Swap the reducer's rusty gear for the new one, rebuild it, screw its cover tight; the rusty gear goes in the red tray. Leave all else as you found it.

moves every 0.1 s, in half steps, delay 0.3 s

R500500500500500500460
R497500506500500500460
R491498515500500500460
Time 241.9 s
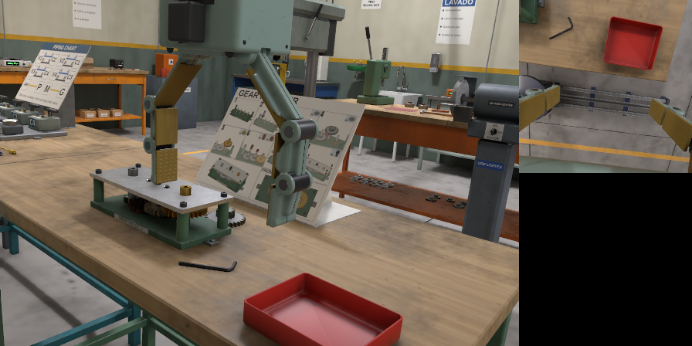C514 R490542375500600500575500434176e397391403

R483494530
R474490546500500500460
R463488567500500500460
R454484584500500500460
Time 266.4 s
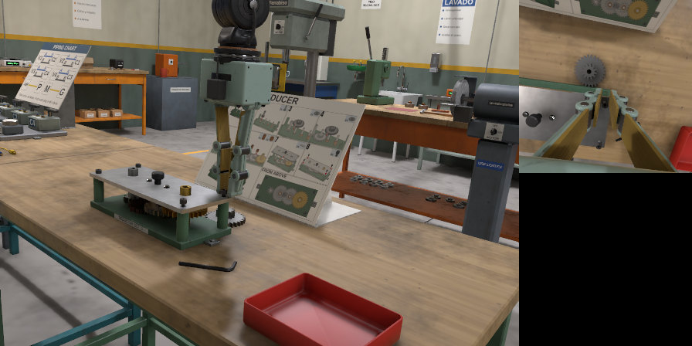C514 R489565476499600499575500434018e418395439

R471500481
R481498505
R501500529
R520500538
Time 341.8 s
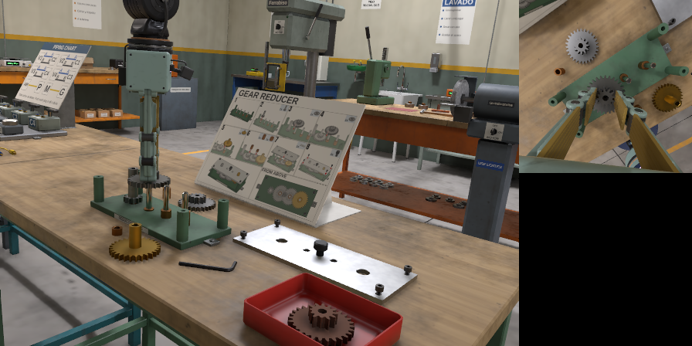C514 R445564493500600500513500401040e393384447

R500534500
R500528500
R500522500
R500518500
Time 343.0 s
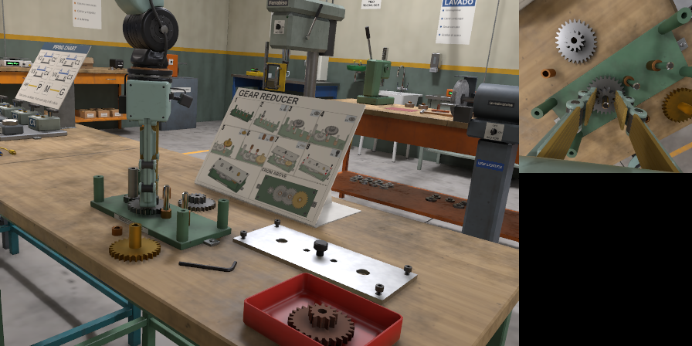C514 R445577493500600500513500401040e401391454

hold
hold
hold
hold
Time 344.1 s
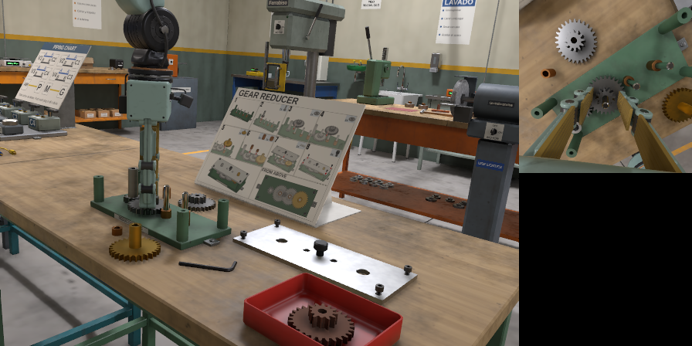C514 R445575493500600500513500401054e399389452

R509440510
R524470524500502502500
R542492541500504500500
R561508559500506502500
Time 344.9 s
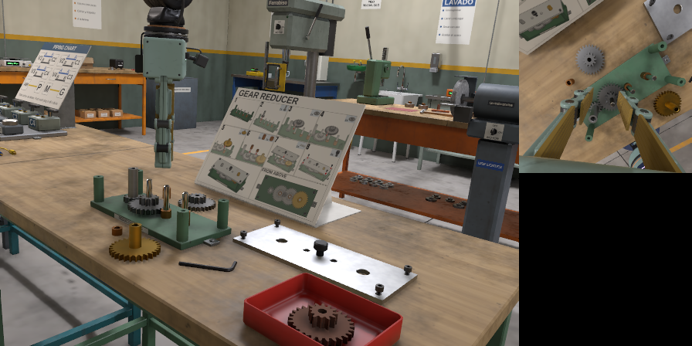C514 R455557503500600500510500401055e397387451

R528530527
R512552512
R503574505
R498568500
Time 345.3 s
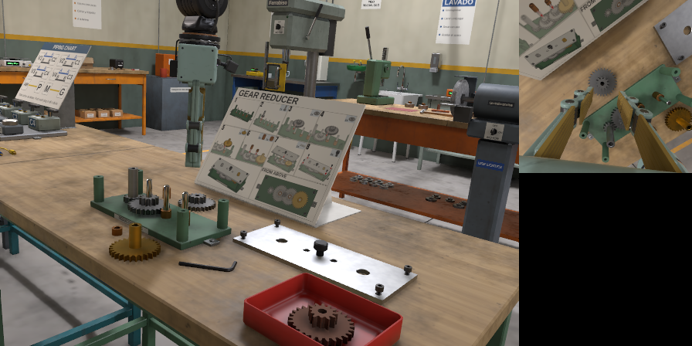C514 R467560515499600498507499400055e405395459

R500544498
R498520498
R500508500502502498500
hold
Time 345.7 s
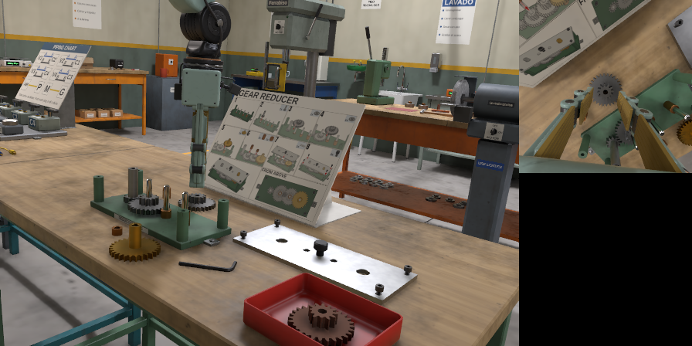C514 R468573516499600499507499400055e411401464

hold
hold
R500502500
R500516500
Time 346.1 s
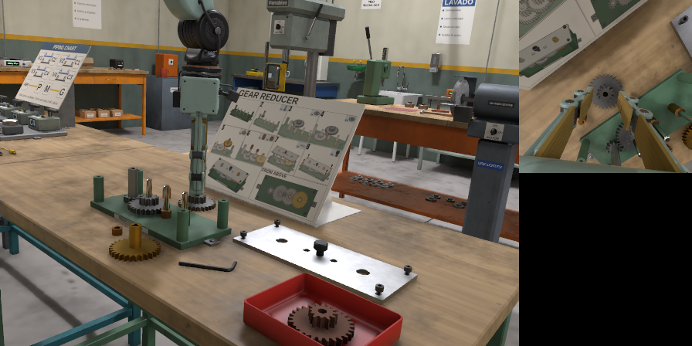C514 R468575516500600500506500400055e411401464

R500530500
R500532500
R500524500
R500512500
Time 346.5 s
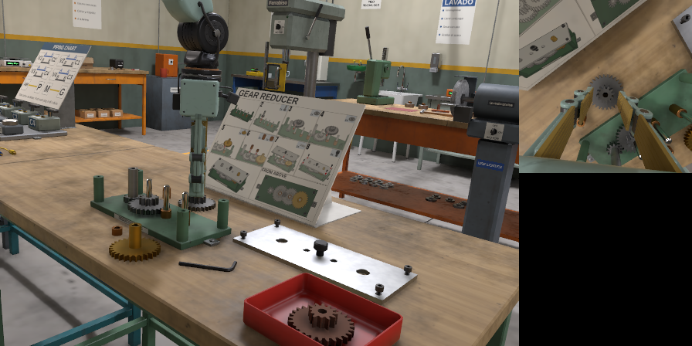C514 R468579516500600500506500400055e412403465

R500504500
hold
R500500500500500500460
R500500500500500500460
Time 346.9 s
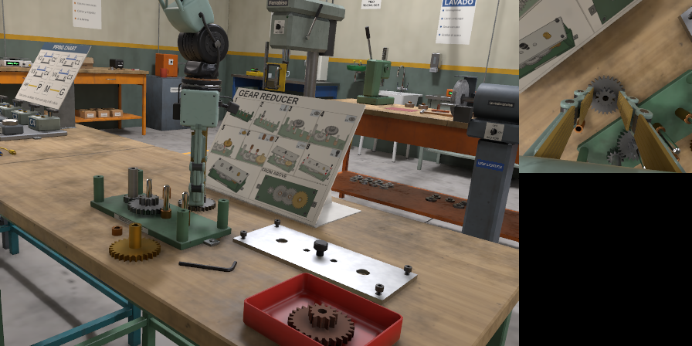C514 R468582516500600500506500400055e414405467

R500500500500500500460
R500500500500500500460
R500500500500500500460
hold
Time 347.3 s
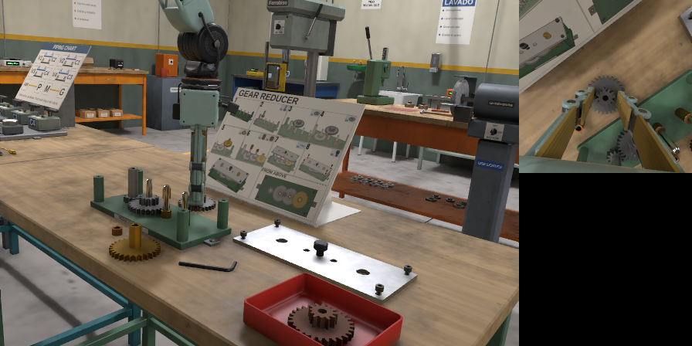C514 R468582516500600500506500400041e414405467

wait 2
R500482500
R500466500
R500454500
R500458500
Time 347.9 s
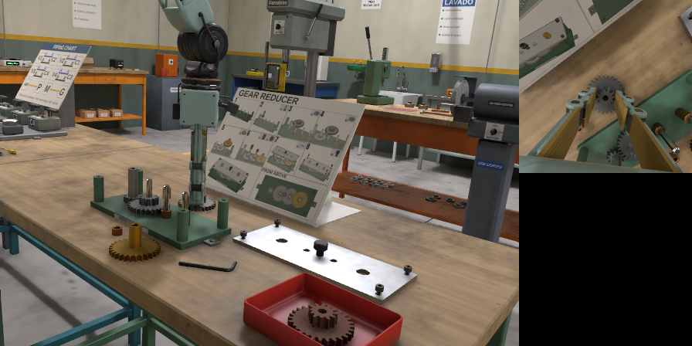C514 R468581516500600500506500400040e413404466

R500472500
hold
hold
hold
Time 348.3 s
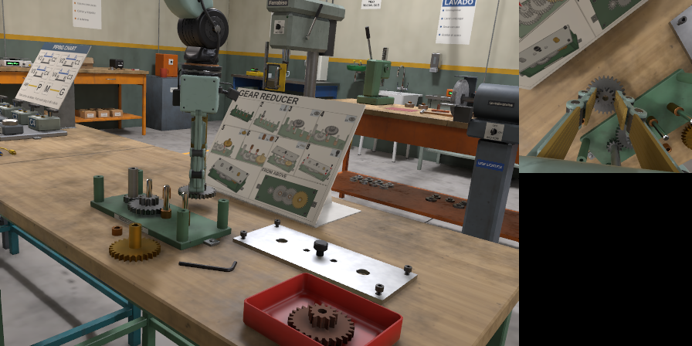C514 R468573516500600500506500400040e410400463

R500482500
R500464500
R500436500
R500420500
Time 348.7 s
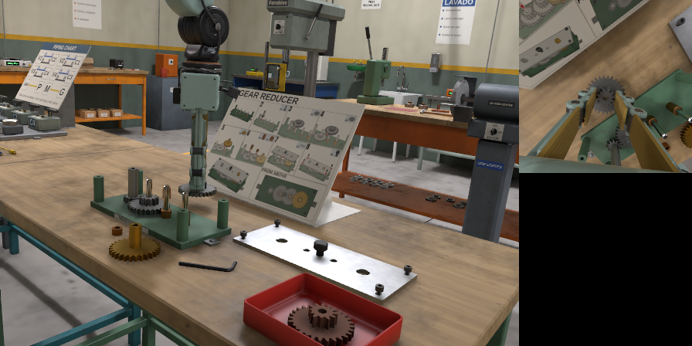C514 R468572516500600500506500400040e409400463

R497422495
R498440489
R490468472
R483490455
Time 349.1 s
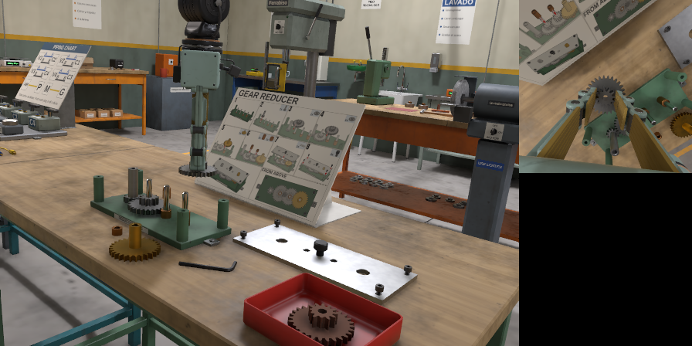C514 R468557515501600500506500400040e403393457

R475502433500502500500
R467504416
R466502409498502502500
R468504412498504502500
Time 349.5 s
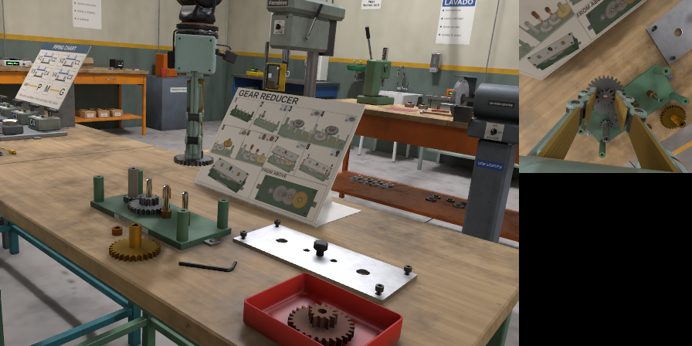C514 R465554506501600501506501400040e399388450

R474504427
R479502446
R489504470
R494506487
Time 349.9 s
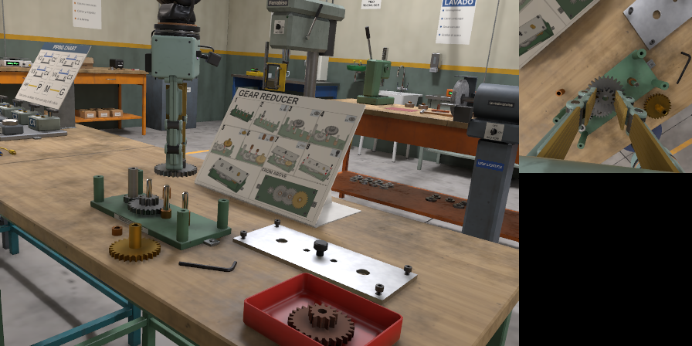C514 R458556487501600502503502400040e394382439

R498512498
R500518500
R500520500
R500516500
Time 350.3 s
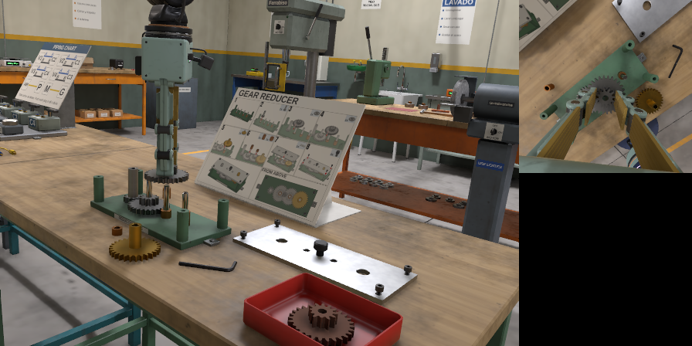C514 R456558483500600500503500400040e395382439

R500510500
R500506500
hold
hold
